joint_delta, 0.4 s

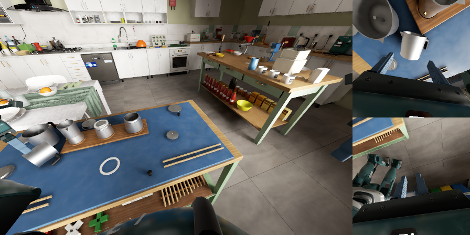R joints 0 135 9 121 -46 75 3, 331 -317 1093, -1 1 -100, 44 -90 -1, 25. L joints 67 104 -71 85 -83 86 -33, 279 648 952, 2 -1 -100, -25 -97 0, 90. Torso joints 370. Base. Head 11 39. Camera 114 16 1310, 77 15 -62, 19 -98 0

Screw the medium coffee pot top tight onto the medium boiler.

L474495434495523401486500 B500500500
